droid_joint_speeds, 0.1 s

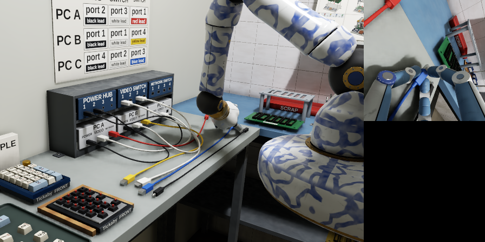R joints -6 51 -11 122 90 -53 52, 436 -247 24, 6 -88 -46, -85 -29 45, 14, tips 0 -15 147, 12 8 145, -13 8 146. Torso joints 511. Base. Camera -35 862 383, 50 -82 -29, -84 -54 6

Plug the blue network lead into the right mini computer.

[0.00, 0.00, 0.00, 0.00, 0.00, 0.00, 0.00, 1.00, 0.000, 0.000, 0.000, 0.000, 0.000, 0.000, 0.000, 0.000, 0.000, 0.000, 0.000, 0.000, 0.00]
